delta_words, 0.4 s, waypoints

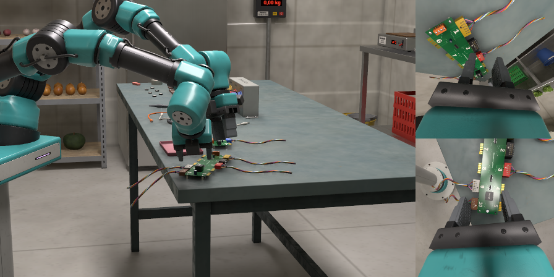R -30 420 1701, 7 75 66, 100 -7 -2, 60. L 48 400 1818, 19 94 -28, 67 -33 -67, 35. Camera 487, 0 22 98, 100 -1 0

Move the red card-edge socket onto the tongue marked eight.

R right 14 down 8 away 14 tipaway 10 cw 13 tipleft 8 L down 16 near 32 tipaway 20 cw 45 tipright 15
